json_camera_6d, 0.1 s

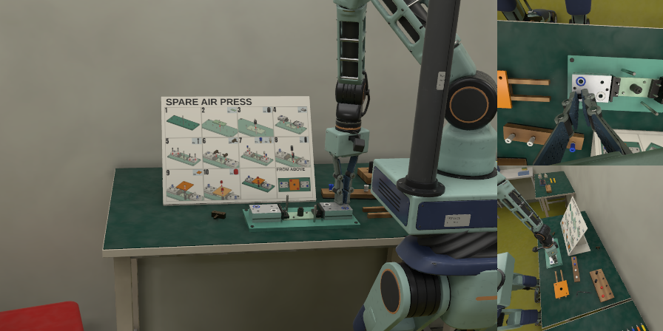R 244 80 1602, -2 94 34, -90 13 -43, 8. Base. Camera 649, 3 -94 -33
{"arm": {"position": [0.244, 0.080, 1.602], "rotation": [0.445, 0.314, -0.838, -0.895, 0.132, -0.426], "gripper": 0.008}, "base": [0.000, 0.000, 0.000]}

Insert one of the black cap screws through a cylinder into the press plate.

{"arm": {"position": [0.243, 0.080, 1.601], "rotation": [0.452, 0.314, -0.835, -0.892, 0.134, -0.433], "gripper": 0.023}, "base": [0.000, 0.000, 0.000]}
